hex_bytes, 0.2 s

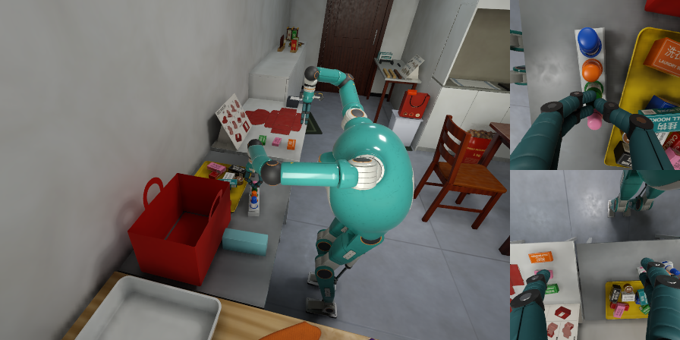R 298 595 1403, 0 100 0, -24 0 -97, 126, tips 0 -75 146, 12 74 147, -12 74 147. L 20 870 1125, 1 100 1, -99 1 15, 0, tips 0 7 143, 12 -6 146, -12 -9 145. Base. Camera 986, 2 57 82, 100 -3 0

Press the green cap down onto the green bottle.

80080080080080080000080080080080080080080080080090F7D879D800800800FD080084881A8007C38108007F5815800800800
